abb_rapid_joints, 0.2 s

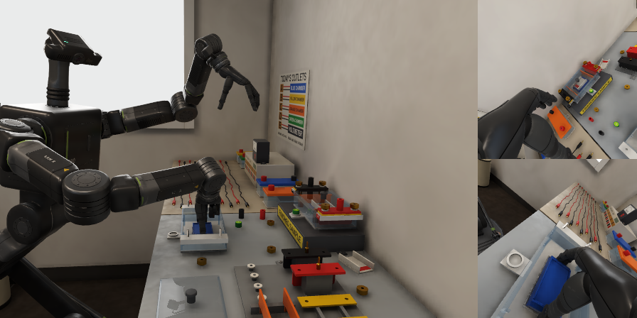R joints 78 26 -72 75 104 -76 -64, 518 -51 27, 1 1 -100, -28 96 1, 96, tips 16 -10 124, 24 101 125, 6 102 126, -10 43 56, -22 41 51. L joints 108 22 -51 74 58 -109 39, 587 145 386, 0 0 -100, -100 0 0, 96, tips 15 12 123, 21 -106 124, 4 -106 125, -13 -107 122, -28 -104 102. Torso joints 221. Base. Camera 760 -1038 442, -13 97 -19, 99 14 3
T_ROB_R: MoveAbsJ [77.9,26.0,-72.0,74.5,104.3,-76.2,-64.2], vmax, fine, tool0;
T_ROB_R: g_MoveTo 96.0;
T_ROB_R: Set_thumb [15.8,-10.1,123.7];
T_ROB_R: Set_index [23.9,101.5,124.8];
T_ROB_R: Set_middle [6.1,101.7,125.8];
T_ROB_R: Set_ring [-10.3,43.0,56.2];
T_ROB_R: Set_little [-22.0,41.5,51.0];
T_ROB_L: MoveAbsJ [108.2,21.7,-51.3,74.3,58.0,-108.5,39.1], vmax, fine, tool0;
T_ROB_L: g_MoveTo 96.0;
T_ROB_L: Set_thumb [15.1,12.0,123.1];
T_ROB_L: Set_index [21.1,-105.6,124.2];
T_ROB_L: Set_middle [4.0,-106.2,125.3];
T_ROB_L: Set_ring [-12.5,-106.9,121.5];
T_ROB_L: Set_little [-28.1,-104.4,102.2];
Set_torso [220.7];
Set_base [0.0,0.0,0.0];

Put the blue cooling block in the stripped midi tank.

T_ROB_R: MoveAbsJ [77.8,26.0,-71.9,74.4,104.4,-76.2,-64.5], vmax, fine, tool0;
T_ROB_R: Set_thumb [16.0,-11.4,123.6];
T_ROB_R: Set_index [23.9,103.0,124.9];
T_ROB_R: Set_middle [6.1,103.1,126.0];
T_ROB_R: Set_ring [-10.7,42.5,56.0];
T_ROB_R: Set_little [-21.5,41.5,50.9];
